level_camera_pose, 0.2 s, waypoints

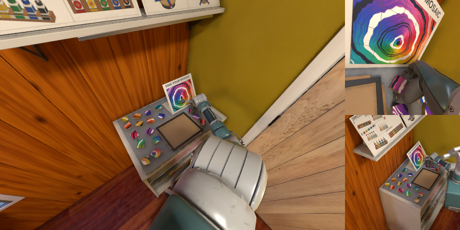R 151 662 629, 0 100 2, 3 -2 100, 39, tips 15 10 125, 15 83 126, 6 43 74, -10 40 66, -22 39 60. Base. Head -53 49. Camera 1557, 0 76 65, 100 0 0
R538666407500600502503498600039t500500500i500500500m500500500r500500500l500500500 B500500500 E500500

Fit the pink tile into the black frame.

R538667407r500500499 E500499
